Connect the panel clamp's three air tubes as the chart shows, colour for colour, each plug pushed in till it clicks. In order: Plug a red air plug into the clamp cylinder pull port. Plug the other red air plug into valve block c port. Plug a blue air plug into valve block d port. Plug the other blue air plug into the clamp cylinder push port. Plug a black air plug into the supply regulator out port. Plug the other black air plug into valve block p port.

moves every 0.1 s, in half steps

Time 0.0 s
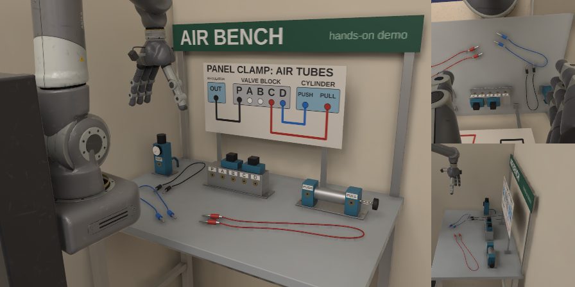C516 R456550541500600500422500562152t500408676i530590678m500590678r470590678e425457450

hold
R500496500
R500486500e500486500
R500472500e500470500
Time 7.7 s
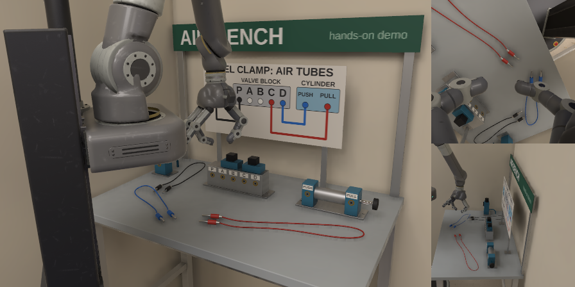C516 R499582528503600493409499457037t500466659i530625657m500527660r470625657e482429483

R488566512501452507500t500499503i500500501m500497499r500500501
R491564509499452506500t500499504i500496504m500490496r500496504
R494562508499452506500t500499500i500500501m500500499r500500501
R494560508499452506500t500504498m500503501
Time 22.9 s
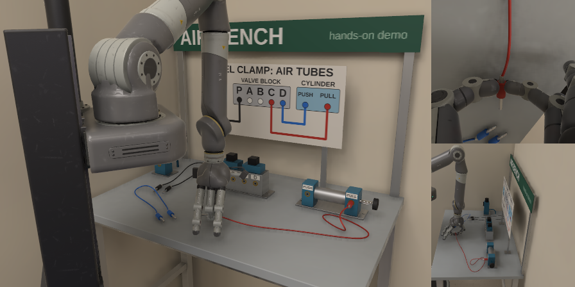C516 R494637523498599490478489403006t500482657i530600674m500511659r470600674e495470529

R503476508497514501500
R504476515494524504500
R507482521491532505500
R507488528488540507500
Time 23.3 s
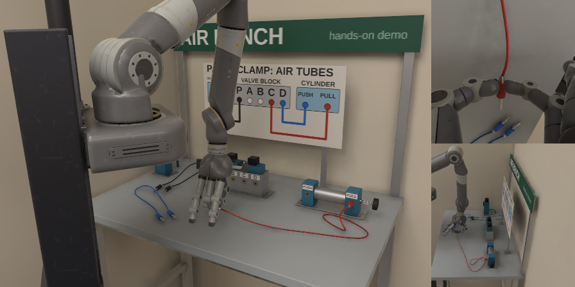C516 R496633526493599485459484410006t500482657i530600675m500511659r470600675e510468516

R505494531487546509500
R507496530488548510500e549528468
R510498529489548513500e542530474
R511500532489546513500e543534472
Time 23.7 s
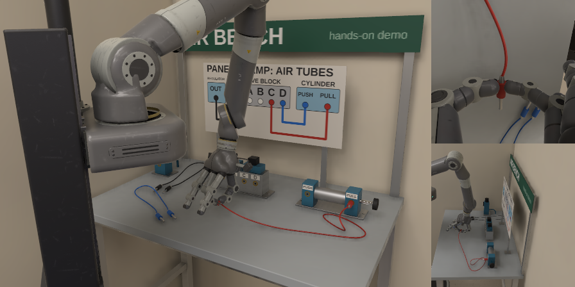C516 R497632533479596481431471433006t500482657i530600675m500511659r470600675e521474509

R513500533489544513500
R514500531489546514500
R515498529489544517500
R516498530491544518500
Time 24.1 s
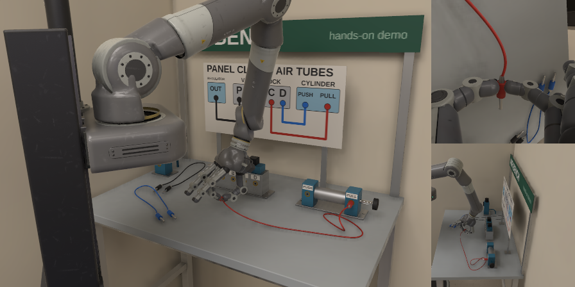C516 R499631540462591482417458463006t500482657i530600675m500511659r470600675e530482503

R517500528491544518500
R517500528493542519500
R517500528497542521500
R515502529499544520500
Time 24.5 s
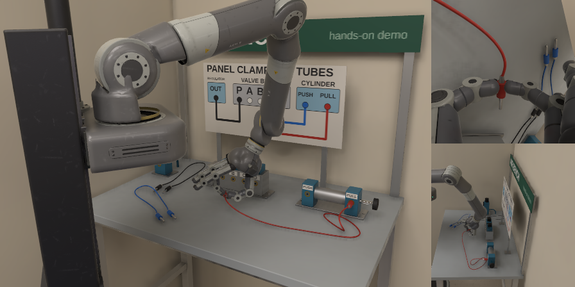C516 R503631548445583494417444494006t500482657i530600675m500511659r470600675e537492496

R514502527499544520500
R514502527502544519500
R514504527504546520500
R514504527506546519500
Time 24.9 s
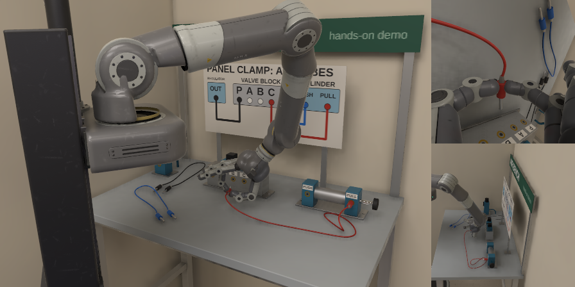C516 R506631554434574515429433520006t500482657i530600675m500511659r470600675e544501485

R515504529509544518500
R514504531510540516500
R516504532508532511500
R516502530505520507500
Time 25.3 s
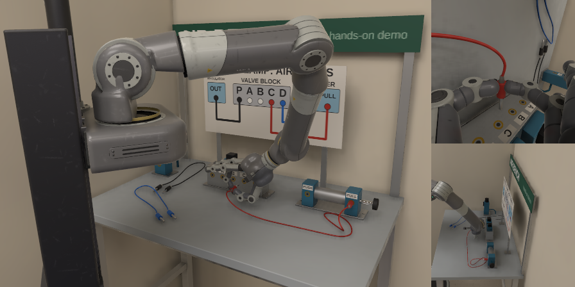C516 R509632562434566537444425534006t500482657i530600675m500511659r470600675e548510473

R515502528505512504500
R509502518
R502500505
hold
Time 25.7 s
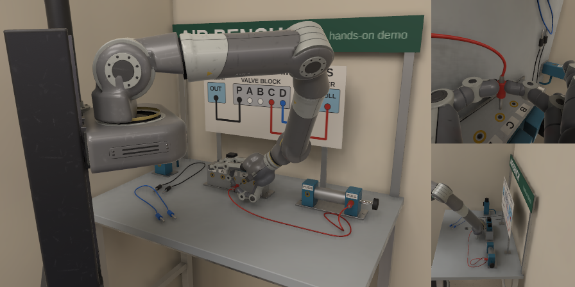C516 R511632565435564540446423535006t500482657i530600675m500511659r470600675e548513473

hold
Rr500507495
Rr500514491
Rr500515490
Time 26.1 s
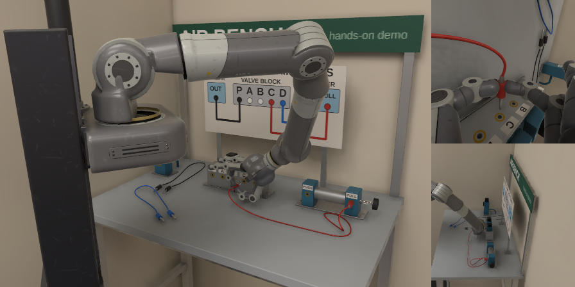C516 R511632565435564540446423535006t500482657i530600675m500511659r470609669e548513473

Rr500515490
Rr500514489
Rr500511491
hold
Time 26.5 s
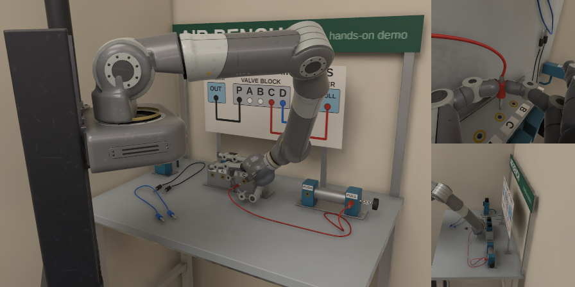C516 R511632565435564540446423535006t500482657i530600675m500511659r470623658e548513473

Rr500505495
hold
hold
R508500511
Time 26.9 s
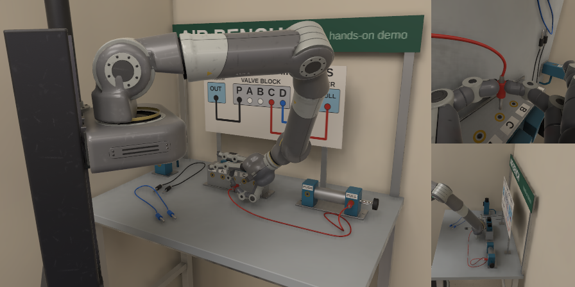C516 R511632565435564540446423535006t500482657i530600675m500511659r470625657e548513473

R515500523
R516500526e495500524
R514500522
R513500520
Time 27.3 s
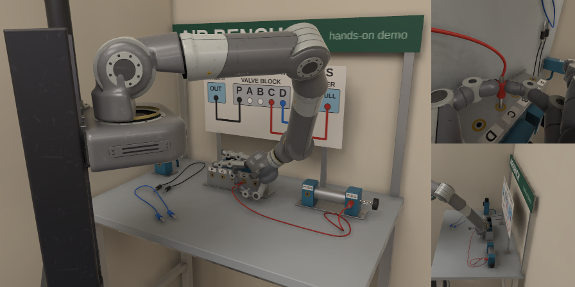C516 R514632571435564540446423535006t500482657i530600675m500511659r470624657e547514477

R511500519500502500500
R515498520
R515498523501502498500
R515500520504506495500
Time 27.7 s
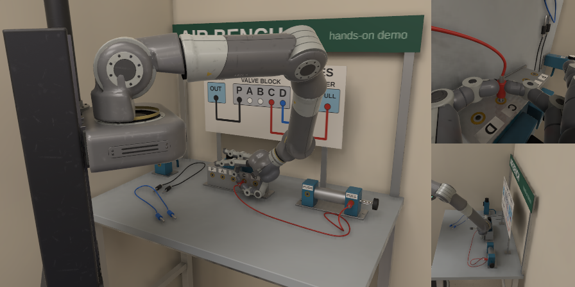C516 R516632574435564541446423535006t500482657i530600675m500511659r470624657e547515480

R516498521510512494500
R513498520510514494500
R513498515510514494500
R512498512
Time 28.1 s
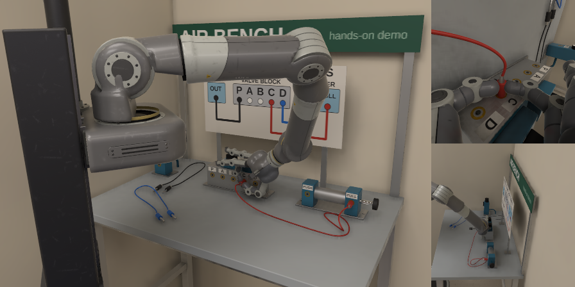C516 R517632576442564551447423535006t500482657i530600675m500511659r470624657e548516474

R512498512504504497500
hold
hold
R505500507t500511494m500481488r500503497
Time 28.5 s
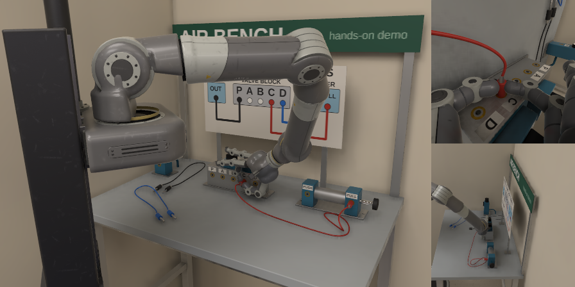C516 R517632576443564552447423535006t500482657i530600675m500511659r470624657e548517473

R502500501500500500500t500504498m500493497r500501499
R500500500t500499500m500500501r500501500
R500500500t500498500m500502500
R499500497t500497500m500502500r500501499
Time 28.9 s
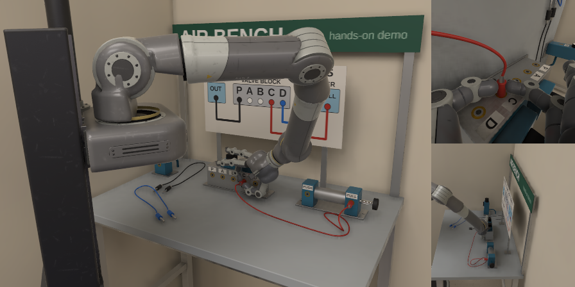C516 R518632576443564552447423535010t500480657i530600675m500514660r470624657e549516472

R498500495t500496500m500503499
R497494483498502499500t500488500i500512493m500514499
R496486471499504497500t500490501i500515491m500515499
R486476460495510496500t500494501i500513491m500510500
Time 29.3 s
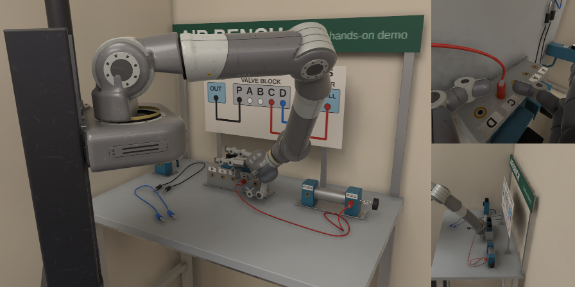C516 R517630571445565553446424537031t500471657i530612668m500526659r470625657e549514469

R474470454490516493500i500508494
R458472459484524488500i500505496
R444476468480530486500i500507494
R438480476478534487500i500506495
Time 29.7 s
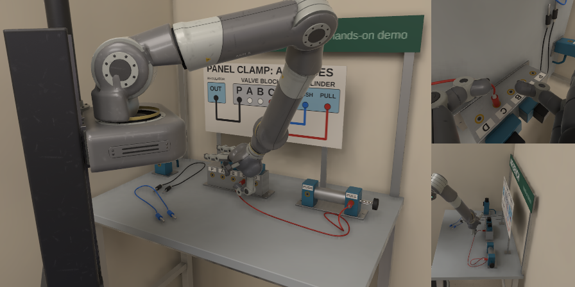C516 R507624563462576553450435557033t500470658i530614666m500527660r470625657e547497465

R436486480478536489500
R434490479480536490500
R432492476479538492500i500505496e472456558
R427496471481542493500i500505496
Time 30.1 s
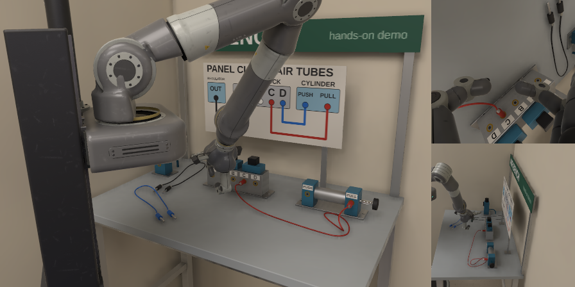C516 R493622558482586548467448579033t500471658i530615665m500527660r470625657e541484477

R422500469483544494500i500505496
R423502467483544494500i500505496
R425504468484544497500i500505496e483530576
R424508469483544498500i500505496e480540582
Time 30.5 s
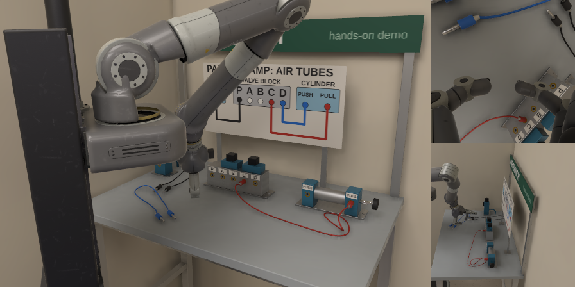C516 R476623550500592540496460592033t500471658i530620661m500527660r470625657e538487490

R427508471482544500500i500505495e466538592
R429508472481544502500e456530594
R431510473483544503500i500504496e454526589
R434512475481544506500e453524577
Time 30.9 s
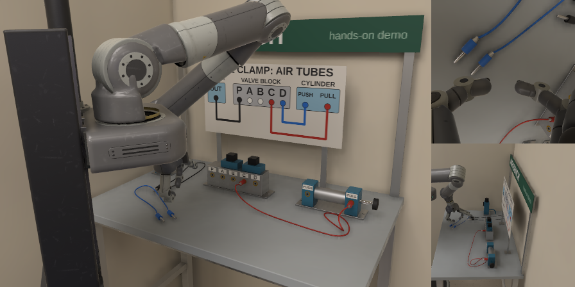C516 R461625542509596526529473592033t500471658i530621661m500527660r470625657e530494509

R436514476482544509500e457526566
R444518482485538508500e466530552
R456522485488528507500i500505496e475532537
R471524490493520505500
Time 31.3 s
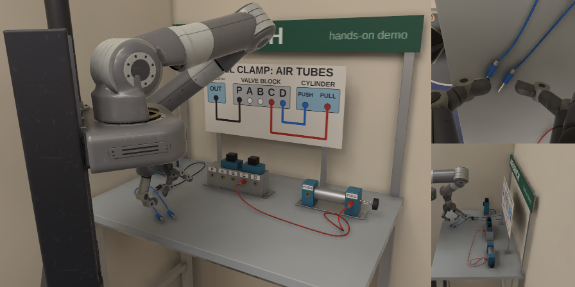C516 R450629538509599513554484583033t500471658i530623658m500527660r470625657e523500520

R484524492496512505500
R493516496i500501499
hold
hold
hold
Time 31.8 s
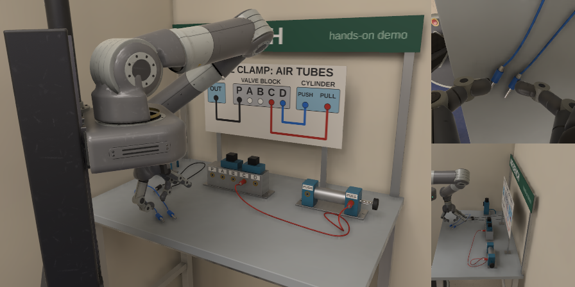C516 R449632537508599511557486581033t500471658i530625656m500527660r470625657e522504522

R500514500t500505500m500496500
R502528501502502501500
R502536501m500496500e506538501
R500536500500500500500t500503500m500496500e503538504
